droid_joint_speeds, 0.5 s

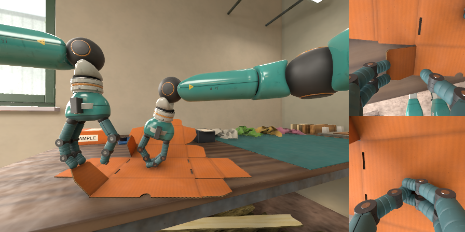R joints 110 36 -74 89 -100 69 -13, 550 79 16, 18 30 -94, 5 -96 -29, 0, tips 0 -2 142, 12 1 144, -12 -1 142. L joints 102 75 -63 120 -83 89 -21, 446 189 66, 0 -6 -100, 1 -100 6, 44, tips 0 29 146, 12 -32 147, -12 -32 147. Torso joints 367. Base. Head 0 0. Camera 181 0 162, 100 0 0, 0 -100 0

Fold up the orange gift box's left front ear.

[0.00, 0.00, 0.00, 0.00, 0.00, 0.00, 0.00, 1.00, 0.000, 0.000, 0.000, 0.000, 0.000, 0.000, 0.000, 0.000, 0.000, 0.07, -0.10, -0.03, -0.02, -0.03, 0.11, 0.07, 0.79, 0.000, 0.000, 0.000, 0.000, 0.007, -0.001, 0.000, 0.006, -0.001, 0.000, 0.000, 0.000, 0.000, 0.00, 0.00]
